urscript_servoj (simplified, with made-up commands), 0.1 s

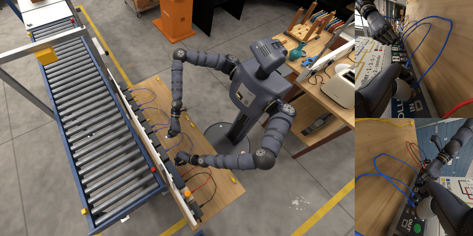R joints 105 38 -130 102 38 -10 7, 612 -103 124, 67 -2 -74, 1 100 -1, 4, tips 15 33 124, 16 59 126, 7 44 64, -10 43 57, -21 41 52. L joints 103 25 -137 84 40 4 14, 664 77 92, 64 -2 -77, 1 100 -2, 4, tips 16 -34 124, 15 -60 126, 6 -45 63, -10 -43 57, -22 -42 52. Torso joints 764. Base. Camera 807 352 1227, -24 -43 -87, -85 52 -2
right: servoj([1.8313, 0.6662, -2.2664, 1.7792, 0.6681, -0.1757, 0.1229])
right: rq_move(245)
right: set_thumb([0.015, 0.033, 0.124])
right: set_index([0.016, 0.059, 0.126])
right: set_middle([0.007, 0.044, 0.064])
right: set_ring([-0.010, 0.043, 0.057])
right: set_little([-0.021, 0.041, 0.052])
left: servoj([1.7940, 0.4383, -2.3906, 1.4619, 0.6974, 0.0667, 0.2511])
left: rq_move(245)
left: set_thumb([0.016, -0.034, 0.124])
left: set_index([0.015, -0.060, 0.126])
left: set_middle([0.006, -0.045, 0.063])
left: set_ring([-0.010, -0.043, 0.057])
left: set_little([-0.022, -0.042, 0.052])
set_torso([0.764])
set_base([0.000, 0.000, 0.0000])

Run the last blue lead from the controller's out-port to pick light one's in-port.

right: servoj([1.8315, 0.6650, -2.2674, 1.7775, 0.6690, -0.1743, 0.1230])
right: rq_move(255)
right: set_thumb([0.016, 0.042, 0.122])
right: set_index([0.017, 0.050, 0.123])
right: set_middle([0.007, 0.044, 0.063])
right: set_little([-0.021, 0.042, 0.051])
left: servoj([1.7935, 0.4354, -2.3927, 1.4563, 0.6980, 0.0698, 0.2523])
left: rq_move(255)
left: set_thumb([0.016, -0.042, 0.122])
left: set_index([0.017, -0.051, 0.123])
set_base([0.000, 0.000, 0.0001])
